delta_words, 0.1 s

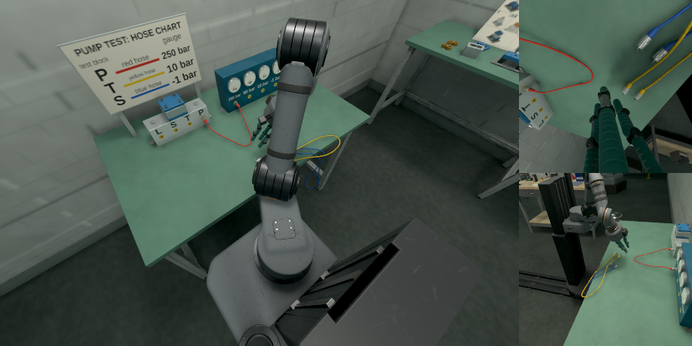R -4 628 591, -45 89 5, 89 45 -5, 31. Base. Camera 1517, 0 83 56, 100 0 0

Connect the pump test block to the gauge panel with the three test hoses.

R right 22 down 9 near 13 tipnear 2 ccw 8 tipleft 5
